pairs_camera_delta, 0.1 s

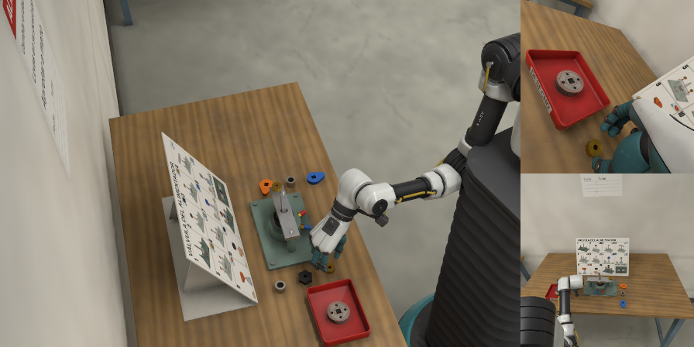R 181 227 1821, 5 66 75, -72 54 -43, 36, tips 15 21 125, 24 73 125, 6 73 125, -10 40 66, -22 39 60. Base. Camera 1562, -5 -67 -74

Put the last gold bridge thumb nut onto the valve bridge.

position x=+0 y=+2 z=+2 grip=-1 thumb thumb_x=+0 thumb_y=+0 thumb_z=+0 index index_x=+0 index_y=-1 index_z=+0 middle middle_x=+0 middle_y=+0 middle_z=+0 ring ring_x=+0 ring_y=+0 ring_z=+1 little little_x=+0 little_y=+0 little_z=+0 | base forward=+0 left=+0 turn_left=+0.0
